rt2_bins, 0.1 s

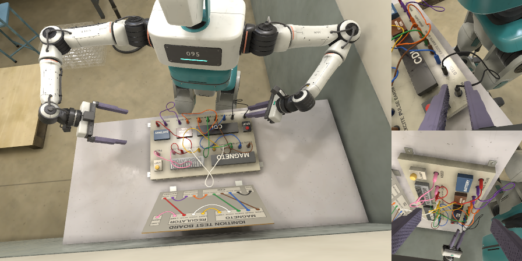R 391 -267 216, -18 73 -66, -97 -23 0, 125. L 201 247 97, -13 -63 -76, -98 20 0, 28. Base. Camera 666 150 1017, -34 -14 -93, -16 98 -9

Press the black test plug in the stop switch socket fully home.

0 128 128 128 128 128 128 5 128 128 124 128 128 128 215 128 128 128
